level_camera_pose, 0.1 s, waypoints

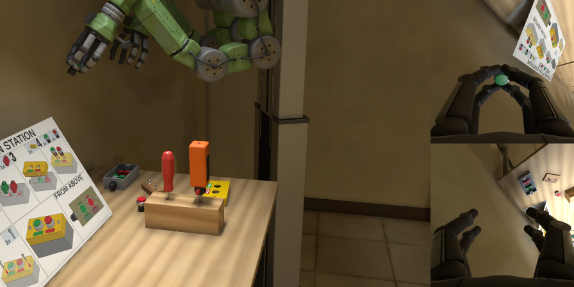R -297 225 1567, -36 88 -29, 67 3 -74, 84, tips 18 -50 147, 18 50 147, -18 50 147, -18 -50 147. L -365 191 1254, -57 77 -29, 49 3 -87, 0, tips 19 4 146, 18 -9 146, -18 -9 146, -18 6 146. Base. Camera 579, 0 31 95, 100 0 0
R426556642464588471567503426084t500500500i500500500m500500500r500500500 L409548564443577471549503413000t500500500i500500500m500500500r500500500 B500500500

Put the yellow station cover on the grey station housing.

R426556642464588471566502425084i500501500m500501500r500499500 L409547564443577471549503413000t500493496i500511495m500512494r500487494 B495495534
